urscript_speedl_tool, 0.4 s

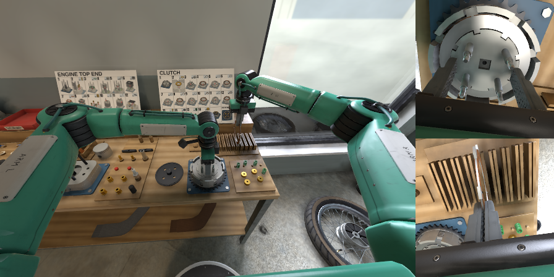R 156 398 577, 0 100 0, 100 0 5, 2. L -2 476 381, 0 100 1, -5 -1 100, 73. Base. Camera 545, 0 65 76, 100 0 0

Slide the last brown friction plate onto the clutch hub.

speedl(in_tool([-0.028, -0.002, -0.212, 0.00, 0.00, 0.00]), a=5) # right
rq_move(255) # right
speedl(in_tool([0.020, -0.007, -0.131, -0.01, -0.25, 0.00]), a=5) # left
rq_move(88) # left
set_base([0.000, 0.000, 0.000])
